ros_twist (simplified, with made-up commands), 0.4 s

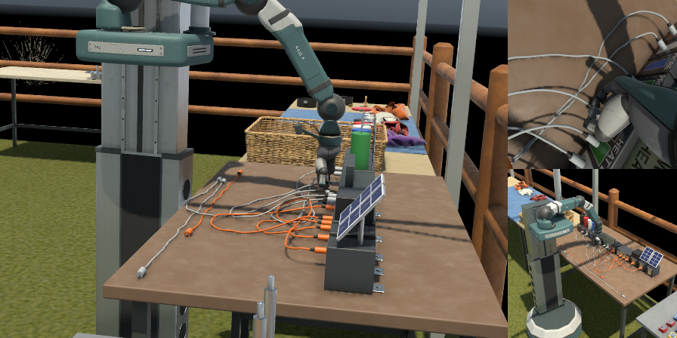R -16 549 27, 59 10 -80, -80 -9 -60, 0, tips 18 40 104, 19 61 107, 7 45 62. Base. Camera 1893 850 498, -95 -24 -21, -26 96 4

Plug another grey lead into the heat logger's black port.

twist: {linear: {x: 0.000, y: 0.004, z: -0.001}, angular: {x: 0.02, y: 0.00, z: 0.00}}
gripper: {position: 0.000}
thumb: {thumb_x: 0.000, thumb_y: 0.000, thumb_z: 0.000}
index: {index_x: 0.000, index_y: 0.000, index_z: 0.000}
middle: {middle_x: 0.000, middle_y: 0.000, middle_z: 0.000}
cmd_vel: {linear: {x: 0.000, y: 0.000}, angular: {z: 0.000}}
